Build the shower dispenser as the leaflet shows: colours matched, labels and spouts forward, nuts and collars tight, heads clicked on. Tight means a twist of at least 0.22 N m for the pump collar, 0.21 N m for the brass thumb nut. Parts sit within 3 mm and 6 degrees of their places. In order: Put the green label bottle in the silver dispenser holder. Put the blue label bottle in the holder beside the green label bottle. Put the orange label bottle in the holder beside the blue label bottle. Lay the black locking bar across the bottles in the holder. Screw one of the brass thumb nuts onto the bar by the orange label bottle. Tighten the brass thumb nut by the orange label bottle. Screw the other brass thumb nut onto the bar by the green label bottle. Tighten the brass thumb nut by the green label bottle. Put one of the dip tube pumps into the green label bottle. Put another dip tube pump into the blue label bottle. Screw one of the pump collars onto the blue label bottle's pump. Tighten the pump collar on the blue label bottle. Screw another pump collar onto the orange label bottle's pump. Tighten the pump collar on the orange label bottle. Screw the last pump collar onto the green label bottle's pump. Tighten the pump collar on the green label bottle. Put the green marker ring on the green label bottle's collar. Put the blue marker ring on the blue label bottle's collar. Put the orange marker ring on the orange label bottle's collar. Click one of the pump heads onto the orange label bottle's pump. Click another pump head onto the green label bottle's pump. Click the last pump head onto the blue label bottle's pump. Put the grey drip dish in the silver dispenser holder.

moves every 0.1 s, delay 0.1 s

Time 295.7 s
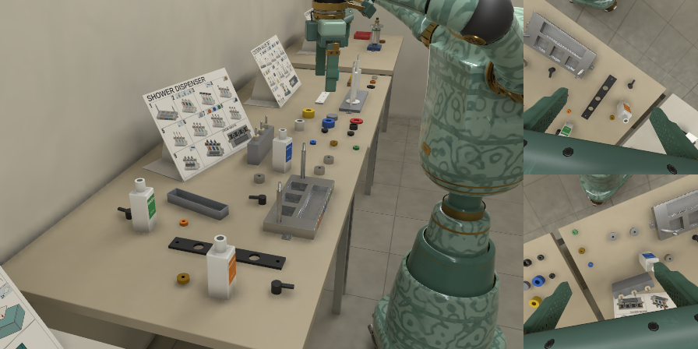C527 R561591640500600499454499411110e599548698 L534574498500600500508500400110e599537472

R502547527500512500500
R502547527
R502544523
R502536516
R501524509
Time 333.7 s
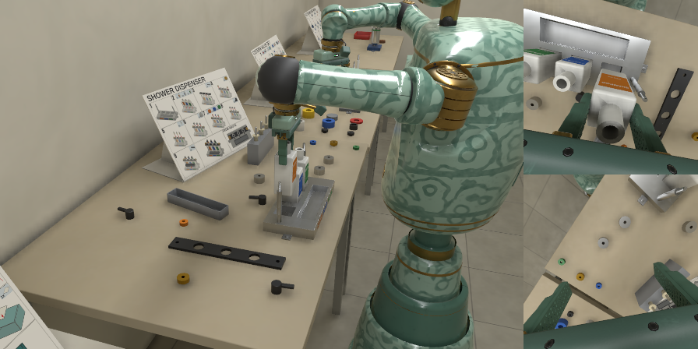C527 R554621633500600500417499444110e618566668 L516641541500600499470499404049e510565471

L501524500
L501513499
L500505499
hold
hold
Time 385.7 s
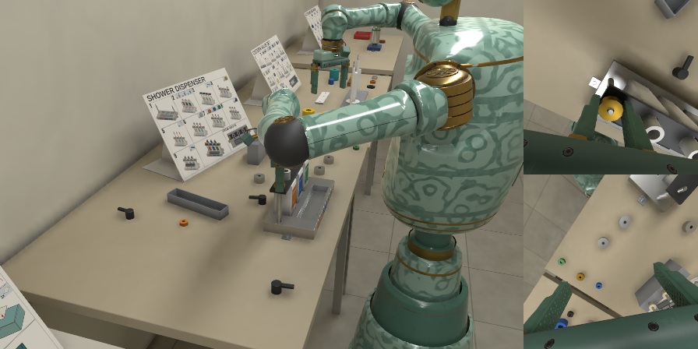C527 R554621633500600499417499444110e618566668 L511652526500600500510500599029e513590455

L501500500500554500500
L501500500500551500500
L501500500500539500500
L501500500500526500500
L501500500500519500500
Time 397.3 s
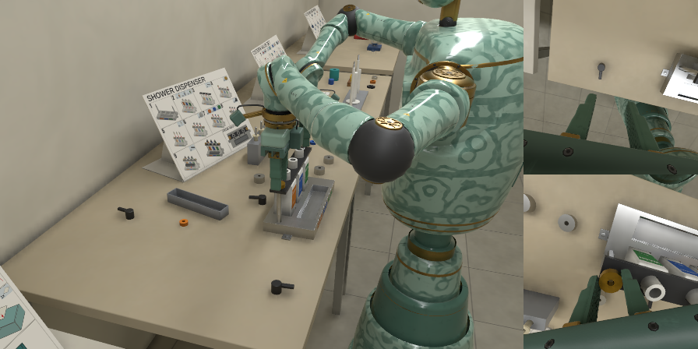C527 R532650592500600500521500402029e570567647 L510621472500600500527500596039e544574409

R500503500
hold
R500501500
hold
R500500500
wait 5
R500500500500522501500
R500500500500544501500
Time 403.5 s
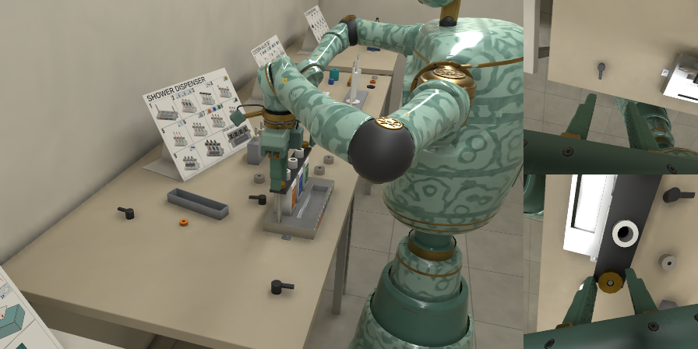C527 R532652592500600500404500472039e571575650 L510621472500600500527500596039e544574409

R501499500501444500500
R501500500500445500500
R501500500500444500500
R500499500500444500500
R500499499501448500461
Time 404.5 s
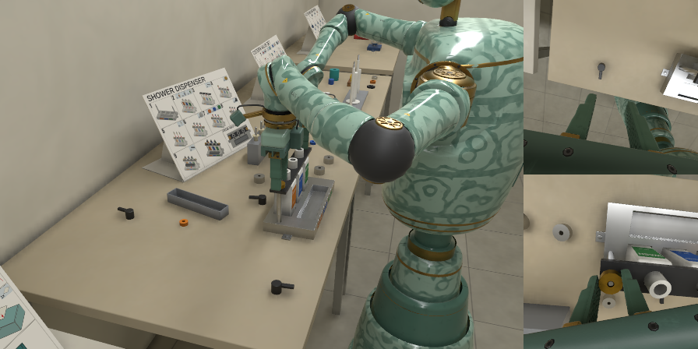C527 R532652592500600500494500400029e569567647 L510621472500600500527500596039e544574409

R500499501500554500500
R500499501499554500500
R500499501499554500500
R500499501500554500500
R500499501500553500500
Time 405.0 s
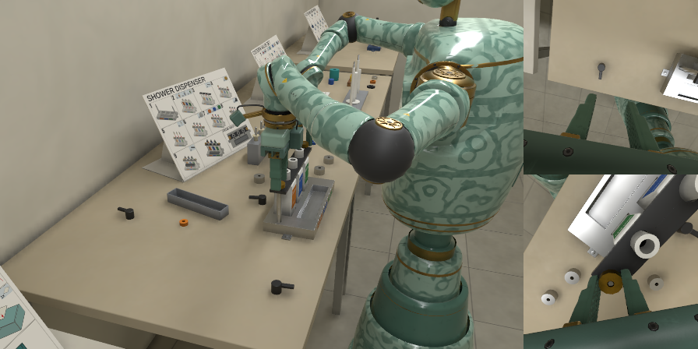C527 R533652592500600500413500451029e570572649 L510621472500600500527500596039e544574409

R500499501500553501500
R500499500500553501500
R500500500499553501500
R499500500499553501500
R499500500500553500500
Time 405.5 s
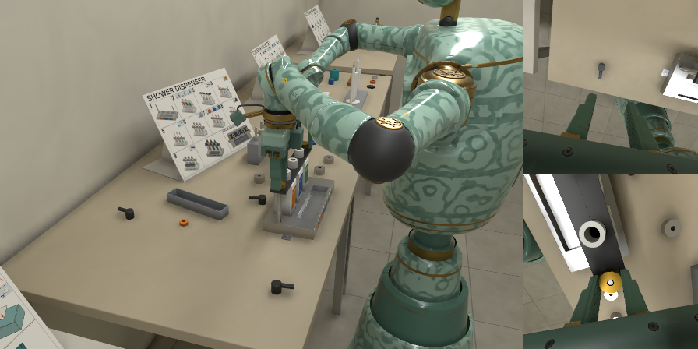C527 R533652592500600500411500547027e572579650 L510621472500600500527500596039e544574409

R499500500499553500500
R499499500499553501500
R498499501499553501500
R498499501499553500500
R498499501499553500500
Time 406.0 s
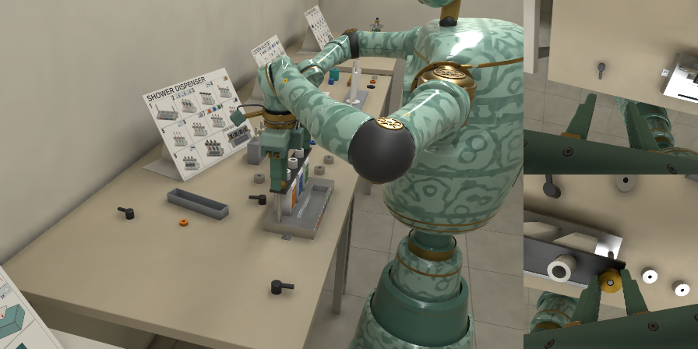C527 R533652592500600500490500600027e574586651 L510621472500600500527500596039e544574409

R498499502499554501500
R498499502500554501500
R498499502500553500500
R498499503499553501500
R498499503499553501500
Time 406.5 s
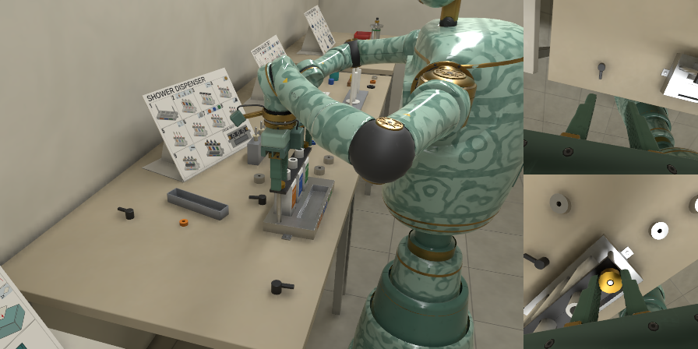C527 R533652592501600500578499562027e575593650 L510621472500600500527500596039e544574409

R498499503500553500500
R498499503500553500500
R499499504500550500500
R499499504500532500500
hold
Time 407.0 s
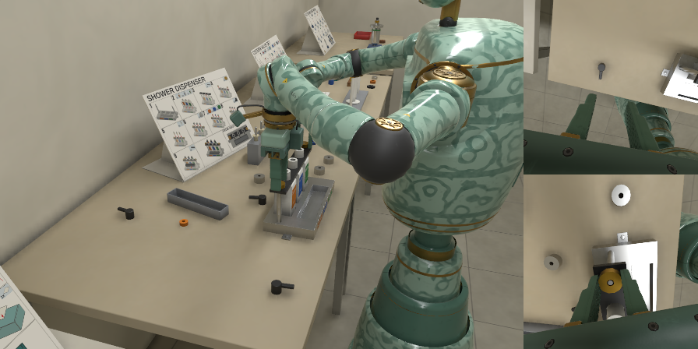C527 R533652591500600500597500474027e577601649 L510621472500600500527500596039e544574409

R500499504500502501500
hold
hold
R501500501500500500500
hold
hold
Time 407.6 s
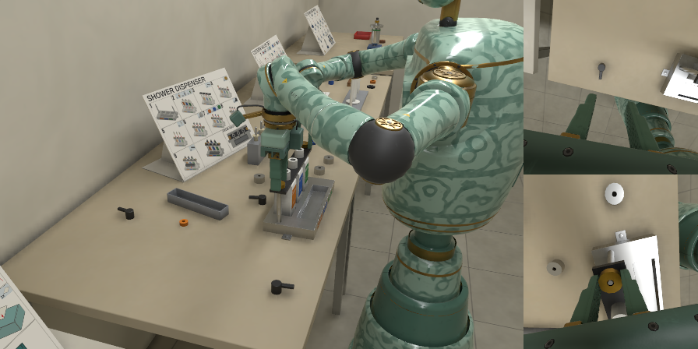C527 R533652591500600499595500469027e577602649 L510621472500600500527500596039e544574409

hold
R501500500500500500500
hold
hold
hold
R501500501500498500514
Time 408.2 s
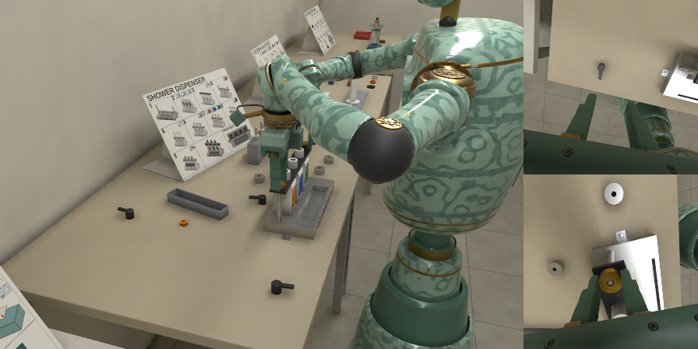C527 R533652591500600499595500469027e577602648 L510621472500600500527500596039e544574409

R500499502501493500512
R499499503501486500500
R500500501501469500500
R500500500500453500500
R500499500500445500500
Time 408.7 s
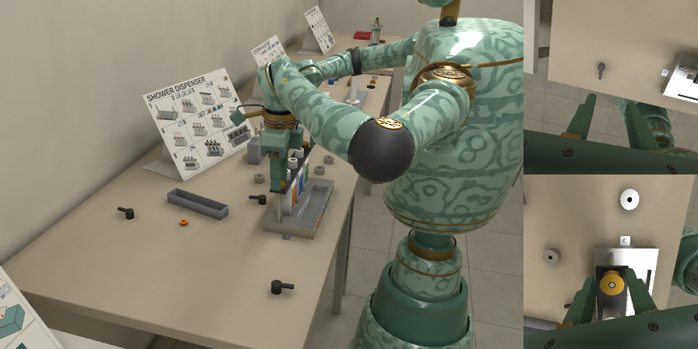C527 R532653592500600501600500503039e576600649 L510621472500600500527500596039e544574409

R500499500500444501500
R501499500500445501500
R501499500501445500500
R501499500501444500500
R500499499500444500500
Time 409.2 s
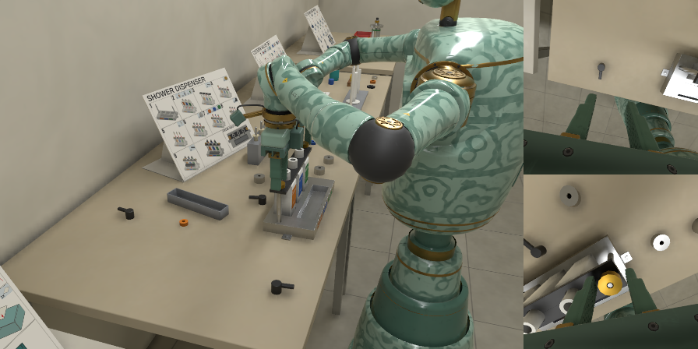C527 R532652592500600500548499588039e575591651 L510621472500600500527500596039e544574409

R500500499500445500500
R500500500501445500500
R501499500501444501500
R501499500500445500500
R501499500500445500500
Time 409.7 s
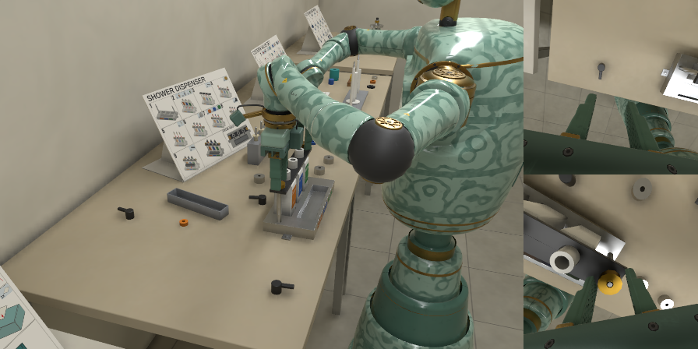C527 R533652592500600501448499585039e573584650 L510621472500600500527500596039e544574409

R500500500500444500500
R500500500501444500500
R500499500501445500500
R501499500500445500500
R501499500500444500500
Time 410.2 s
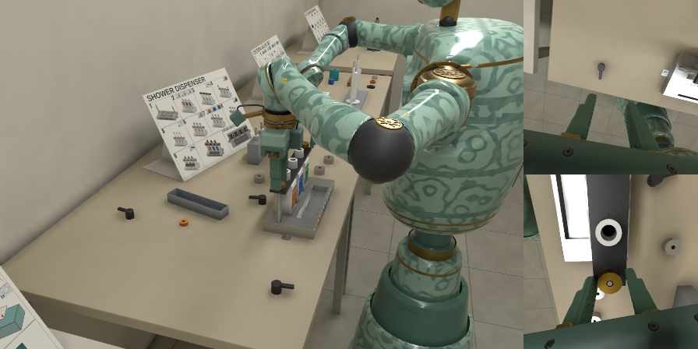C527 R532652592500600501400500499039e571576649 L510621472500600500527500596039e544574409

R501500500500444500500
R500500499501445500500
R500499500501445500500
R501499500500444500500
R501500500500444500500
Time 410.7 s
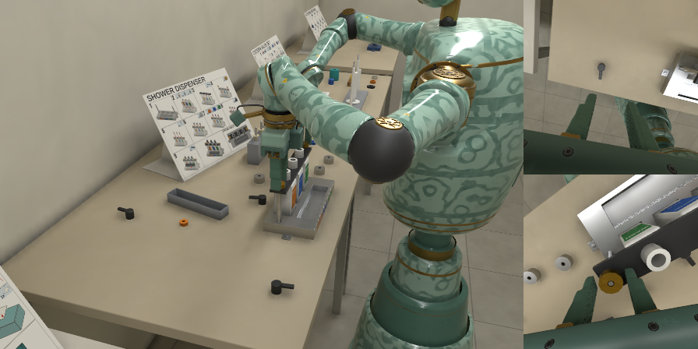C527 R532652592500600500451500413039e570570648 L510621472500600500527500596039e544574409

R500500500501448500461
R500500500501468500500
R500499500500493500500
R500499500500521500500
R500499500500542500500
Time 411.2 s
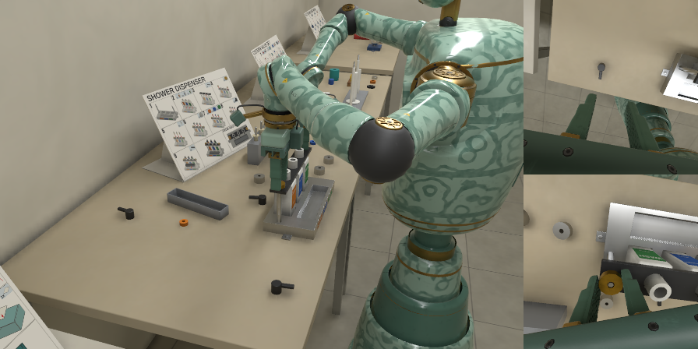C527 R533653592500600500503500400029e569566647 L510621472500600500527500596039e544574409

R500499501500552500500
R500499501499553500500
R500499501499553500500
R500499501500553500500
R500499501500554500500
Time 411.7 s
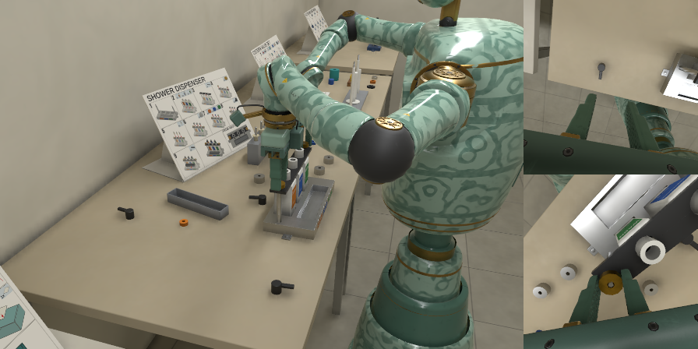C527 R533653592500600500420500440029e570571648 L510621472500600500527500596039e544574409

R500499501499554500500
R500499501499553500500
R500499501500553500500
R500499500500553500500
R499499500500553500500
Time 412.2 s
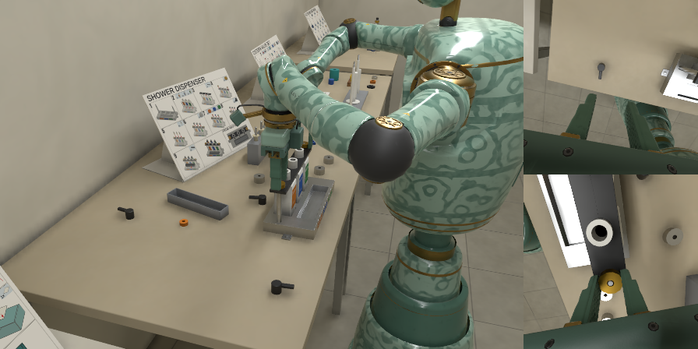C527 R533653592501600500406500535027e572578650 L510621472500600500527500596039e544574409

R499499500500553500500
R499499500500553501500
R499499500500554501500
R498499501499553500500
R498499501499553500500
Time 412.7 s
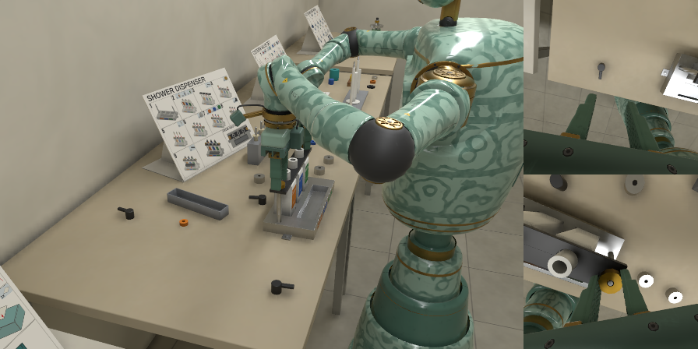C527 R533653592501600500478500598027e573585650 L510621472500600500527500596039e544574409

R498499501500554501500
R498499501500553501500
R498499502499553501500
R498499502499554501500
R498499502499554501500
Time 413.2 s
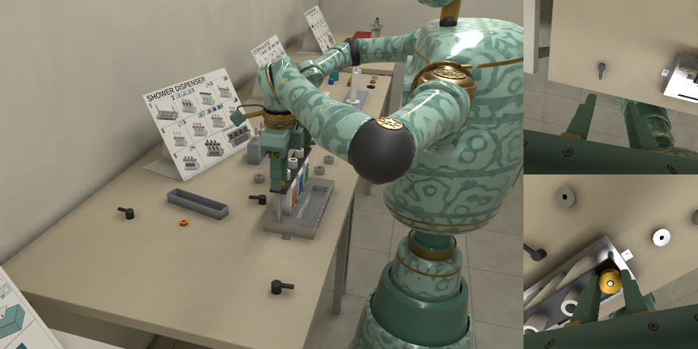C527 R533653592501600500570499571027e575592650 L510621472500600500527500596039e544574409

R498499503500553501500
R498499503500553500500
R499499503499554500500
R499499503499550501500
R499499503500531500500
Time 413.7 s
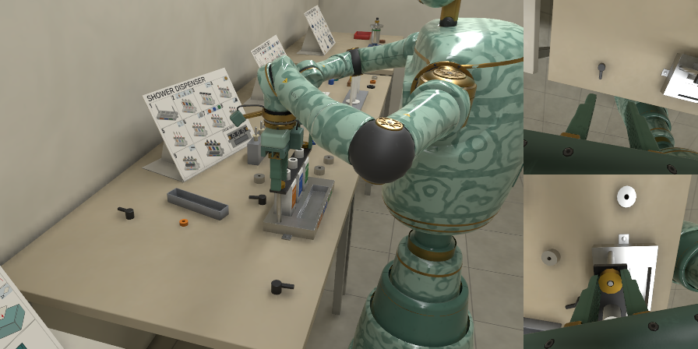C527 R533653591500600500598500480027e577600649 L510621472500600500527500596039e544574409

R499499503500511500500
hold
hold
R500500501500500500500
hold
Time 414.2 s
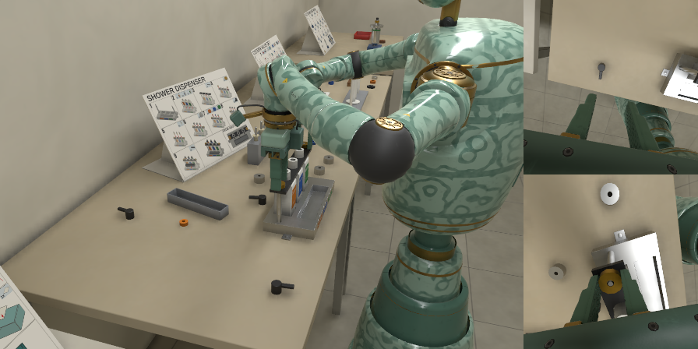C527 R533653591500600500593500462027e577603648 L510621472500600500527500596039e544574409

hold
hold
R500500500500500500500
hold
hold
hold
R500500500500500500500
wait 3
R500499502500493500514
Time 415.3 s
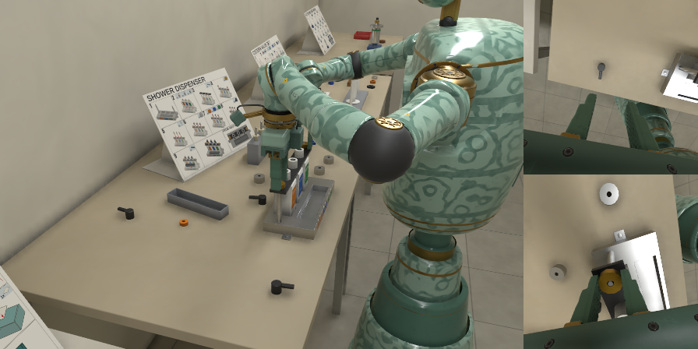C527 R533653591500600500592500461027e577603648 L510621472500600500527500596039e544574409

R500499503501484500512
R500499503501469501500
R500499501500454500500
R500499500501446500500
R500500499501444500500
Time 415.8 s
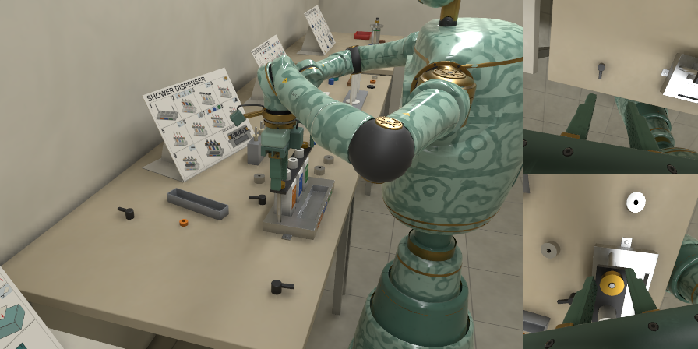C527 R532653592500600500599500515039e576599650 L510621472500600500527500596039e544574409

R501500499500444500500
R501499500500445500500
R501499500500445501500
R500499500500445501500
R500499500501445500500
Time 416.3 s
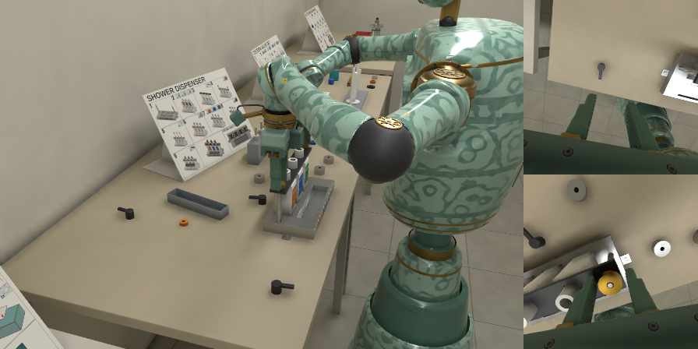C527 R533653592500600500537500593039e575590651 L510621472500600500527500596039e544574409

R500500500501445500500
R501500500501444500500
R501499500500445500500
R501499500500445500500
R500500500500445500500
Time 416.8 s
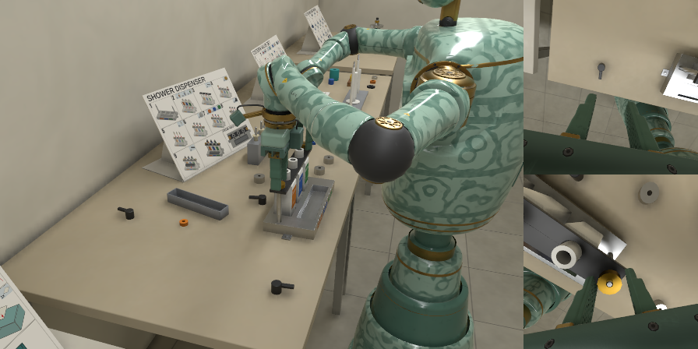C527 R532653592500600500439500579039e573583650 L510621472500600500527500596039e544574409

R500500499501445500500
R500499500501445500500
R501499500500444500500
R501500500500445500500
R501500500500444500500
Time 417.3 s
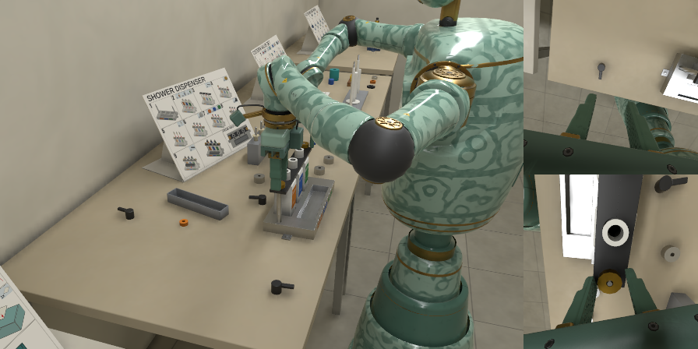C527 R532653592500600500401500487039e571576649 L510621472500600500527500596039e544574409

R500499500501444500500
R500499500501445500500
R501499499500445500500
R501500500500445500500
R501500500501445500500
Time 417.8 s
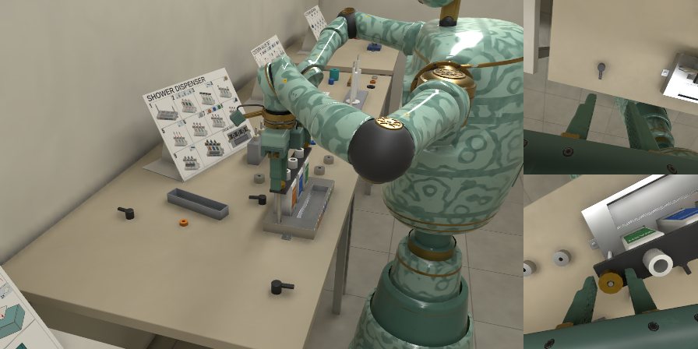C527 R533653592500600500461500408039e569569648 L510621472500600500527500596039e544574409

R500500500501445500500
R500499500500449500461
R501499500500468500500
R501499500500492500500
R500499500500520500500
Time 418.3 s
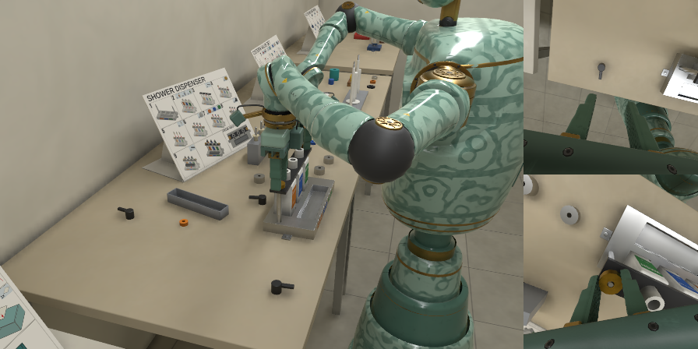C527 R532653592500600500538500408027e568564646 L510621472500600500527500596039e544574409

R500499500500542500500
R500499500500551500500
R500499501499553500500
R500499501499552500500
R500499501499553500500
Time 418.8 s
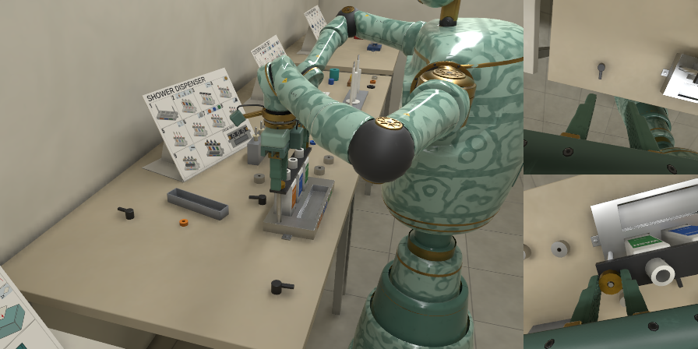C527 R532653592500600501461500408027e569568647 L510621472500600500527500596039e544574409

R500499501499553500500
R500499501499553500500
R500499501499552500500
R500499501499552500500
R500499501499553501500
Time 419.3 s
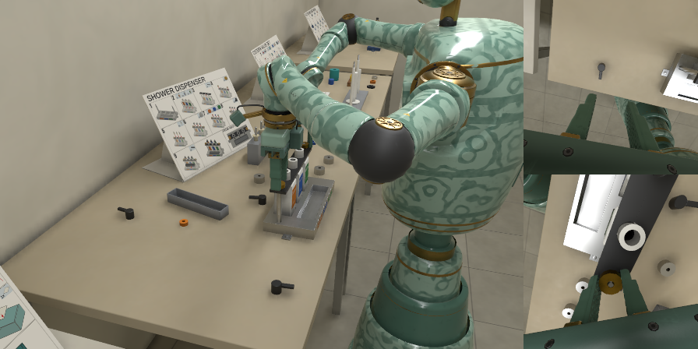C527 R533653592501600501402501481027e570574649 L510621472500600500527500596039e544574409

R500499501499553501500
R500499501499552501500
R500499501499552500500
R500499501499553500500
R499499501500553500500
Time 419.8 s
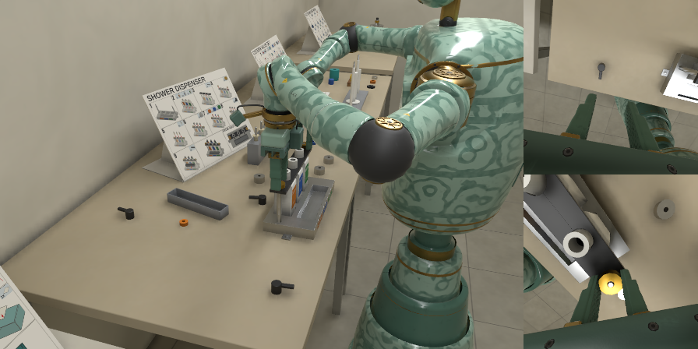C527 R533653592500600500430500571027e572581650 L510621472500600500527500596039e544574409

R499499501500553500500
R499499501499553500500
R499499501499552500500
R499499501499552500500
R499499501499552501500
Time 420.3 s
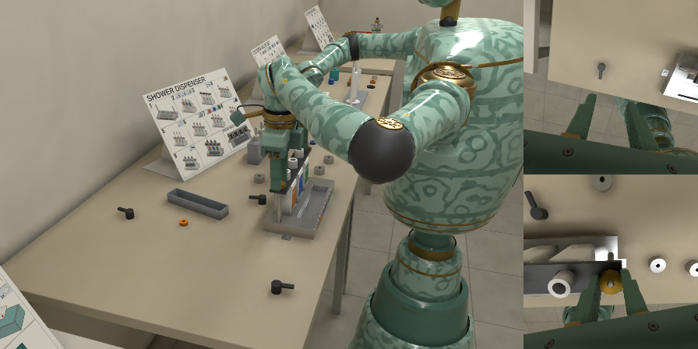C527 R533653592501600501521499598027e574588650 L510621472500600500527500596039e544574409

R499499502499553501500
R499499502499553501500
R499499502499553501500
R499499502499552501500
R499499502499552501500
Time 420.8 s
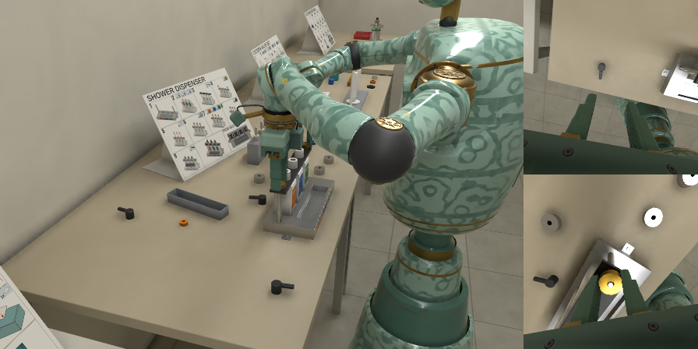C527 R533653592500600500593499537027e575595650 L510621472500600500527500596039e544574409

R499499502499553500500
R499499502499549500500
R499499502500531501500
hold
hold
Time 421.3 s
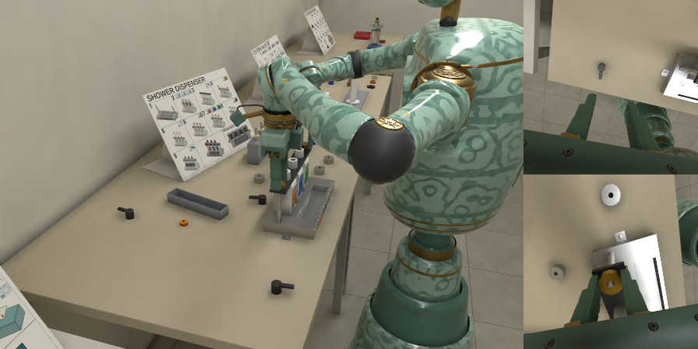C527 R533653592500600500593500462027e577602649 L510621472500600500527500596039e544574409

hold
R500500500500500500500
hold
hold
hold
R500500500500500500500
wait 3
R500499501500494500515
R499499502500485501512
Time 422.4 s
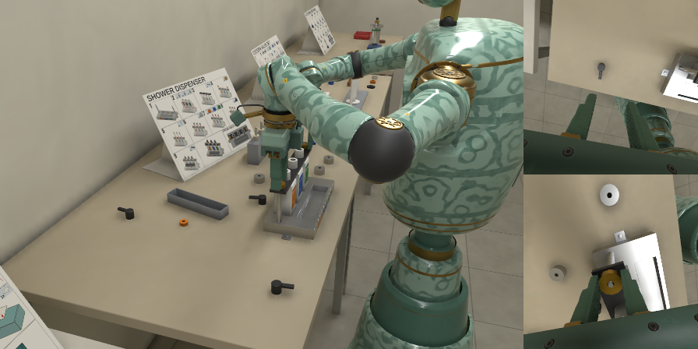C527 R533653592500600500592500462027e577602648 L510621472500600500527500596039e544574409

R499499502500469501500
R501499500501453500500
R501499500501446500500
R500500499500445500500
R500500500500444500500
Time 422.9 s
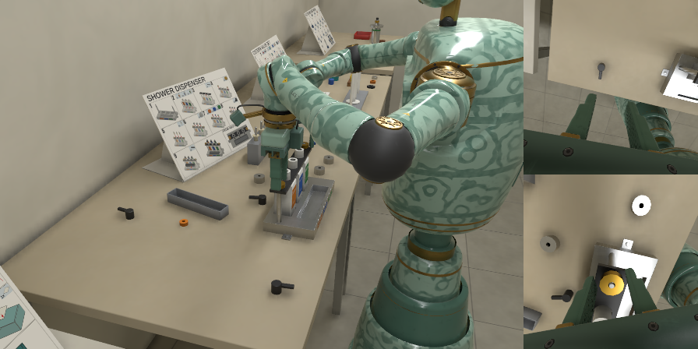C527 R533653592500600500597500525039e576597650 L510621472500600500527500596039e544574409

R500499500501444500500
R501499500501445500500
R501499499500445500500
R501499500500444500500
R500499500500444501500
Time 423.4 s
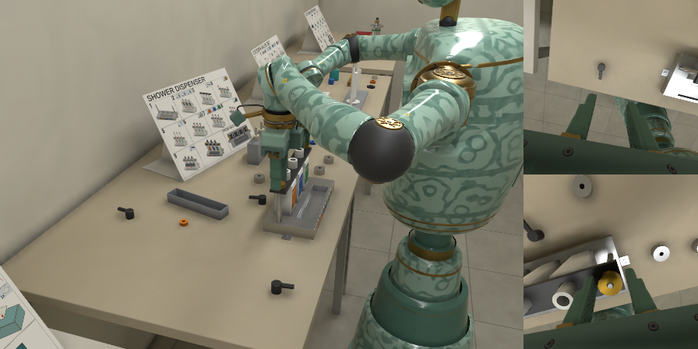C527 R532653592500600500528500596039e574589650 L510621472500600500527500596039e544574409

R500500500500445501500
R501500500501445500500
R501499500501445500500
R500499500500445500500
R500500500500445500500
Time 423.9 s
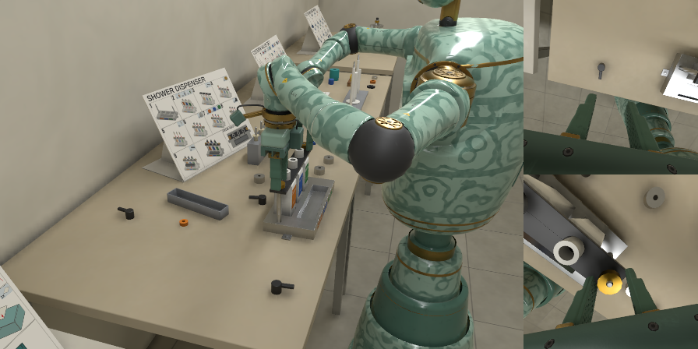C527 R533653592500600500431500572039e572581650 L510621472500600500527500596039e544574409

R500500500501445500500
R501499499501444500500
R501499499500444500500
R501499500500445500500
R500500501500445500500
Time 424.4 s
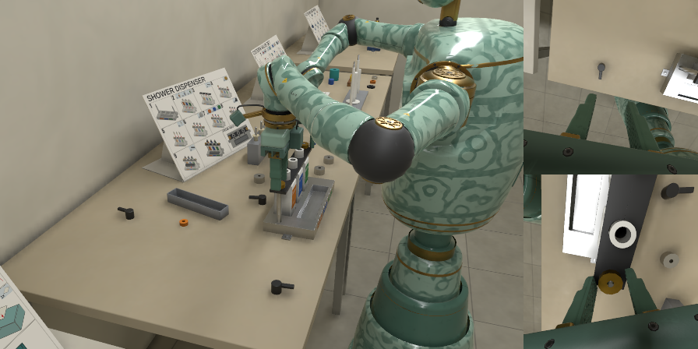C527 R532653592500600500403500477039e571574649 L510621472500600500527500596039e544574409

R500500500501445500500
R500499500501445500500
R501499499501445500500
R501500500500445500500
R501500500500444500500
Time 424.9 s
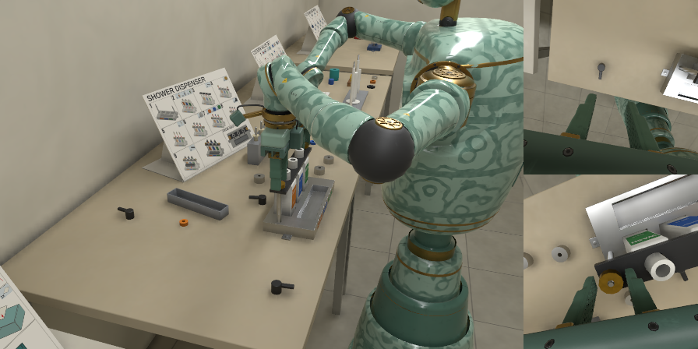C527 R532653592500600500470500405039e569568647 L510621472500600500527500596039e544574409

R500499500501448500461
R500499500501468500500
R500500500500492500500
R500500500500521500500
R500500500500543500500
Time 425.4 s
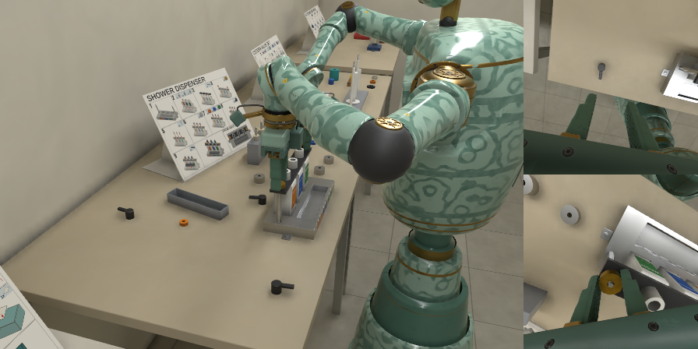C527 R532653592500600500537500407027e568564646 L510621472500600500527500596039e544574409

R500500500499552500500
R500500501499554500500
R500500501499554500500
R500500500499554500500
R500500500499554500500
